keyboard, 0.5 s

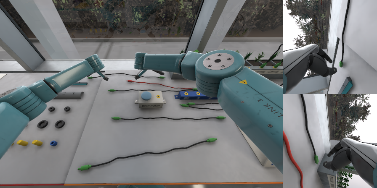R 129 389 513, 71 71 6, -1 -8 100, 11, tips 15 29 124, 15 67 126, 6 44 74. L -337 410 522, -69 72 6, -1 7 -100, 11, tips 15 -29 124, 15 -65 125, 6 -43 74. Base. Head 0 50. Camera 440, 0 77 64, 100 0 0

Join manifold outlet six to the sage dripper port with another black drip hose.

L> d1 f18 s2 k3 e7 l11
